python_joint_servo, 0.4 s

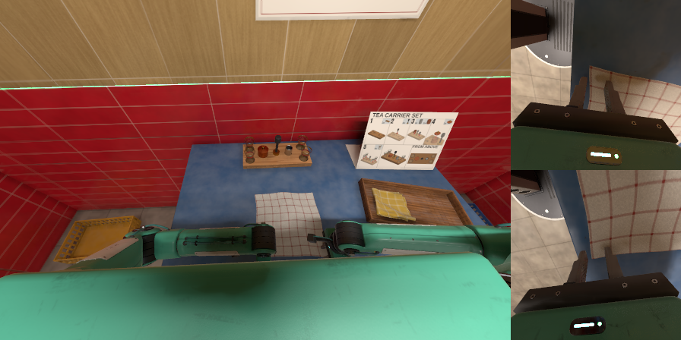R joints 37 67 -94 133 -144 69 -12, 260 -283 32, -1 0 -100, 100 -1 -1, 30. L joints 31 15 -88 115 31 -98 3, 265 -37 27, 0 -1 -100, 100 0 0, 30. Torso joints 829. Base. Camera 128 -5 752, 60 -2 -80, -4 -100 0
right.servo_j([0.646, 1.172, -1.642, 2.319, -2.511, 1.203, -0.210])
right.gripper.move(0.030)
left.servo_j([0.538, 0.264, -1.531, 2.000, 0.549, -1.719, 0.050])
left.gripper.move(0.030)
torso.move(0.829)
base.move(0.000, 0.000, 0.000)

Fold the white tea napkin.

right.servo_j([0.619, 1.142, -1.649, 2.260, -2.537, 1.168, -0.214])
left.servo_j([0.526, 0.269, -1.542, 1.967, 0.532, -1.680, 0.038])
